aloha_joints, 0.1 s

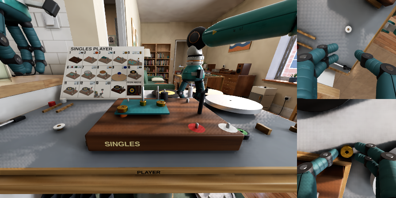R joints 99 52 -72 77 -93 87 -56, 596 -179 31, 0 -2 -100, 24 -97 2, 30, tips 0 -24 146, 12 23 147, -12 23 147. L joints 102 88 -60 122 -74 95 -95, 417 263 175, 0 -1 -100, -91 -42 0, 30, tips 0 24 146, 12 -23 147, -12 -23 147. Torso joints 407. Base. Head 0 19. Camera 192 0 178, 95 0 -32, 0 -100 0
[1.776, 1.534, -1.045, 2.127, -1.290, 1.655, -1.665, 0.24, 0.000, 0.024, 0.146, 0.012, -0.023, 0.147, -0.012, -0.023, 0.147, 1.731, 0.904, -1.253, 1.349, -1.626, 1.510, -0.986, 0.24, 0.000, -0.024, 0.146, 0.012, 0.023, 0.147, -0.012, 0.023, 0.147, 0.407, 0.000, 0.000, 0.000, -0.001, 0.329]

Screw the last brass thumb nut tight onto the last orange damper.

[1.777, 1.534, -1.045, 2.127, -1.290, 1.656, -1.665, 0.24, 0.000, 0.024, 0.145, 0.012, -0.023, 0.147, -0.012, -0.023, 0.147, 1.727, 0.902, -1.255, 1.348, -1.628, 1.503, -0.986, 0.24, 0.000, -0.025, 0.146, 0.012, 0.023, 0.147, -0.012, 0.023, 0.147, 0.407, 0.000, 0.000, 0.000, -0.002, 0.329]
